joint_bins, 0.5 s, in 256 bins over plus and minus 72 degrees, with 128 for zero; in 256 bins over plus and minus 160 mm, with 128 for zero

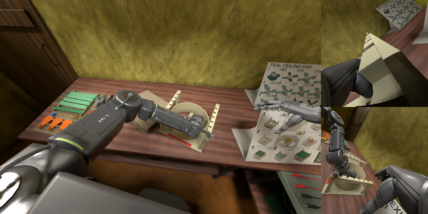R joints -12 85 18 116 115 -50 -24, 449 -301 1084, 11 28 -95, 71 65 27, 81, tips 13 -10 103, 18 89 104, 3 90 105, -11 90 102, -24 88 86. L joints 73 4 -111 85 19 -60 105, 529 -116 842, 17 -17 -97, -97 15 -20, 8, tips 8 -25 104, 20 -44 104, 6 -47 103, -9 -36 47, -18 -35 43. Torso joints 750. Base. Head 14 49. Camera 128 18 1418, 64 16 -75, 24 -97 0

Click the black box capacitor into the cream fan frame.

128 130 126 127 130 130 126 255 128 128 128 128 128 128 128 128 128 128 128 128 128 128 128 126 127 128 125 127 130 128 0 129 127 127 128 127 128 128 127 129 128 128 128 128 128 128 128 128 128 128 128 128
